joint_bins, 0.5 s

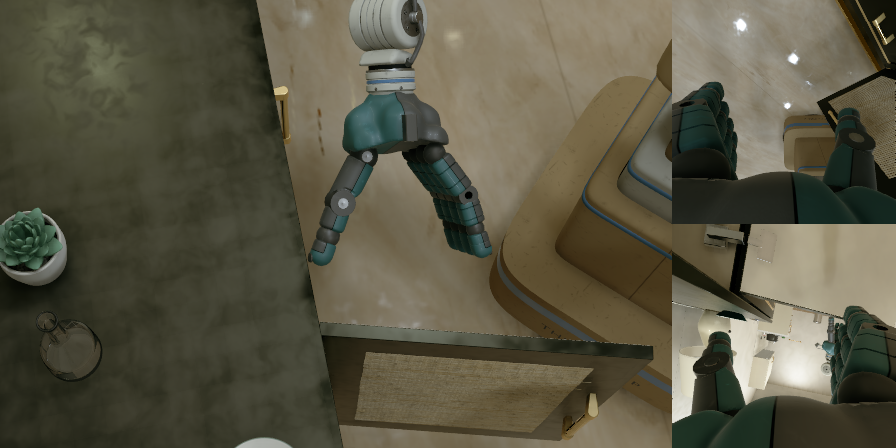R joints -17 95 126 -58 5 36, 518 -314 364, 71 54 -45, -67 72 -18, 156, tips 0 -96 181, 43 93 184, 14 93 184, -14 93 184, -43 93 184. L joints 58 17 66 19 -115 100, 675 241 250, 0 0 -100, 0 -100 0, 156, tips 0 97 180, 43 -93 183, 14 -93 183, -14 -93 183, -43 -93 183. Torso joints 303. Camera 960 -128 1653, -30 -19 -93, -56 83 1

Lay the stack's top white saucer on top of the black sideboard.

67 75 165 134 47 63 255 128 128 128 128 128 128 128 128 128 128 128 128 128 128 128 128 128 127 128 128 128 255 128 128 128 128 128 128 128 128 128 128 128 128 128 128 128 128
